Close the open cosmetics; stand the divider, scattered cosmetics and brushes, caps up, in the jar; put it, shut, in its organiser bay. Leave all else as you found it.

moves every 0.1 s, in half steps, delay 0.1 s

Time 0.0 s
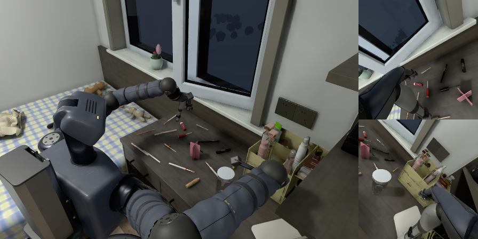C534 R573660382500600500556500583096t515488623i521606624m504606625r487607622l472604602e503600308 L508663503500600500444500417096t515512623i521394624m504394625r487393622l472396602e420643501

hold
B505500504
B518500515
B532501527
R503504512 L503508512 B537501532
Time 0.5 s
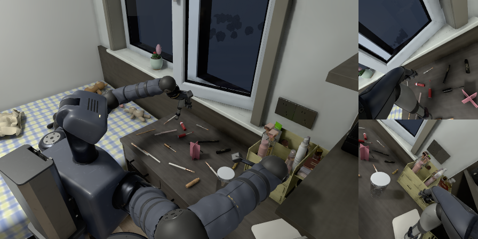C534 R576659393500600501552499585096t515488623i521606624m504606625r487607622l472604602e510600318 L506662511500600501448501415096t515512623i521394624m504394625r487393622l472396602e419643507

B531501526
B516500513
R496494485 L495490487
hold
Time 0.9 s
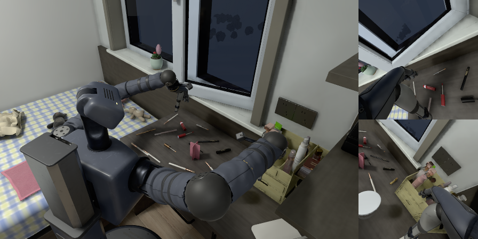C534 R581660411500600499548501588096t515488623i521606624m504606625r487607622l472604602e518600330 L505664526500600499452499412096t515512623i521394624m504394625r487393622l472396602e417643514

L499494493
hold
R501502507
hold
